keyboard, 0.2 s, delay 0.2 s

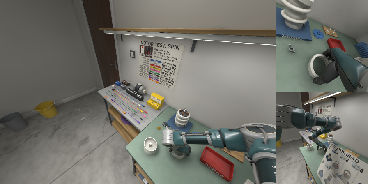R 265 671 282, 1 100 0, 99 -1 10, 86, tips 14 -2 124, 22 98 125, 4 98 125, -12 92 121, -28 93 108. Base. Head 0 35. Camera 707, 0 58 82, 100 0 0

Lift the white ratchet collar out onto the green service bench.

> f2 x15 thumb 1 0 0
